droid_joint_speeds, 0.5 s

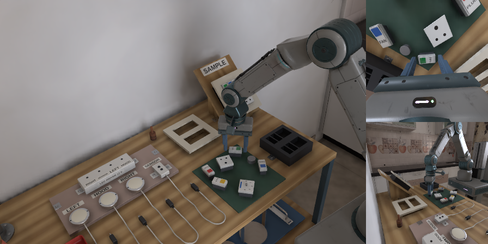R joints -9 32 8 106 -6 43 63, 539 134 42, 0 1 -100, 68 74 1, 57. Torso joints 462. Base. Camera -208 698 886, 71 -35 -61, -51 -86 -9

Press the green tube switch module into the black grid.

[0.00, 0.01, 0.00, 0.00, 0.00, -0.01, 0.00, 0.70, 0.000, 0.000, 0.000, 0.000]
